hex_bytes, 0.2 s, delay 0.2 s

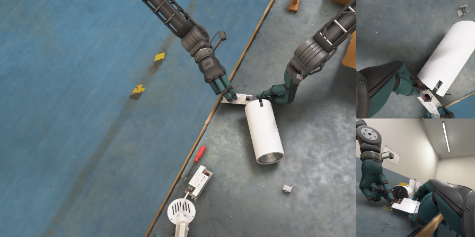R 66 1320 820, 48 63 -61, -1 -69 -72, 34, tips 15 22 124, 23 71 125, 6 71 125, -10 43 56. L 158 1321 805, -87 48 7, -46 -86 24, 0, tips 14 -40 126, 17 -50 125, 7 -44 68, -10 -41 61. Base. Camera 1352, -7 87 49, 100 8 0

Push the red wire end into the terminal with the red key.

8018017F586C86B8BFCD380080080080080080080080080080080080080681F7E37657867A9FFF800800800800800800800800800800800800800800800
